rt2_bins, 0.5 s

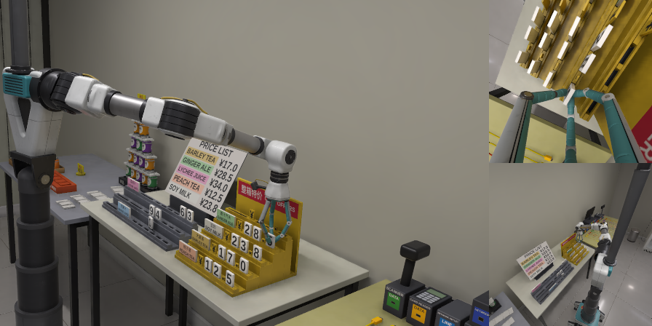R 411 -722 144, 0 4 -100, 96 -28 -2, 3, tips 0 -13 199, 5 4 199, -4 3 199. Base. Camera -898 -1525 774, 79 56 -24, 59 -80 6

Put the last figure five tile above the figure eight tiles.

0 128 128 131 128 128 128 240 128 117 131 140 136 132 116 137 133 128 128 128
